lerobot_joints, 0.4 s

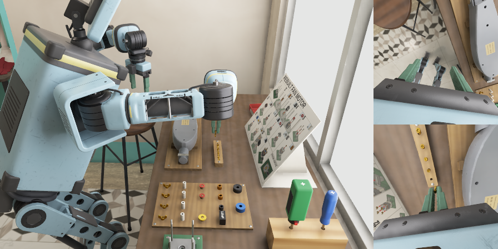R joints 125 37 -105 92 -85 79 0, 550 -205 63, -1 -1 -100, -81 59 1, 8. L joints 124 32 -79 125 -79 98 -72, 371 99 186, 0 0 -100, 24 -97 0, 75. Torso joints 375. Base. Camera -176 -1043 716, 50 71 -49, 82 -57 0
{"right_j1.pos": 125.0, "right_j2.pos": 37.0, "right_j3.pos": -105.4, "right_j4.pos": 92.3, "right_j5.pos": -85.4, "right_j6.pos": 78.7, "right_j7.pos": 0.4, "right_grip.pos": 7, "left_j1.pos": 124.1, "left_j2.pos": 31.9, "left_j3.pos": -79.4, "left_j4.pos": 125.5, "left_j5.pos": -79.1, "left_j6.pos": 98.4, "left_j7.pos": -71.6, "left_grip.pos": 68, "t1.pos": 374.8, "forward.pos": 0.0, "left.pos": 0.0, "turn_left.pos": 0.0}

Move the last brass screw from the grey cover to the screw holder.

{"right_j1.pos": 123.9, "right_j2.pos": 39.1, "right_j3.pos": -105.9, "right_j4.pos": 92.7, "right_j5.pos": -86.6, "right_j6.pos": 77.7, "right_j7.pos": -0.4, "right_grip.pos": 0, "left_j1.pos": 124.1, "left_j2.pos": 31.9, "left_j3.pos": -79.4, "left_j4.pos": 125.5, "left_j5.pos": -79.1, "left_j6.pos": 98.5, "left_j7.pos": -71.6, "left_grip.pos": 68, "t1.pos": 374.8, "forward.pos": 0.1, "left.pos": 0.1, "turn_left.pos": 0.0}
